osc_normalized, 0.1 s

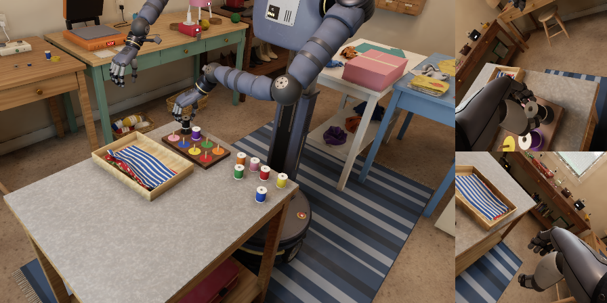R 479 -440 952, 8 3 -100, 95 28 9, 52, tips 15 13 124, 21 80 125, 3 80 126, -13 80 122, -27 83 109. L 384 -192 863, 0 0 -100, -81 59 0, 26, tips 15 -26 124, 21 -67 125, 4 -68 126, -13 -61 122, -28 -63 109. Base. Camera 1101 669 1525, -61 -53 -59, -69 72 7

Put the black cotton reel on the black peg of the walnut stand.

[0.000, 0.000, 0.000, 0.000, 0.000, 0.000, -0.08, 0.000, 0.000, 0.000, 0.000, 0.000, 0.000, 0.000, 0.000, 0.000, 0.000, 0.000, 0.000, 0.000, 0.000, 0.000, 0.000, 0.000, -0.013, 0.000, 0.000, 0.000, 0.77, 0.000, 0.000, 0.000, 0.000, 0.000, 0.000, 0.000, 0.000, 0.000, 0.000, 0.000, 0.000, 0.000, 0.000, 0.000, 0.000, 0.000, 0.000]
